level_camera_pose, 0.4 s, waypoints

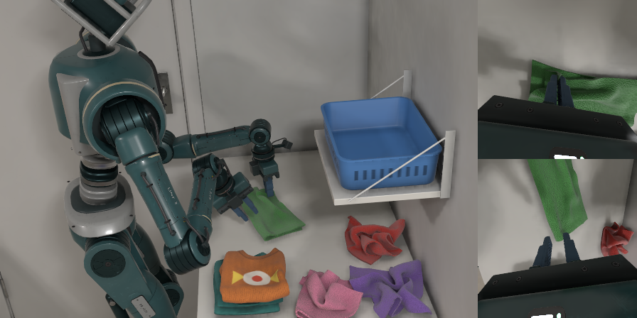R -49 1001 1526, 46 86 24, 84 -51 21, 24. L 11 1061 1729, 7 100 3, 30 1 -96, 4. Base. Camera 1845, -4 48 88, 100 8 0
R488750631546586524584449521024 L503765682507600503530501404004 B500500500

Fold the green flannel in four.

L505766682507600503530501404000
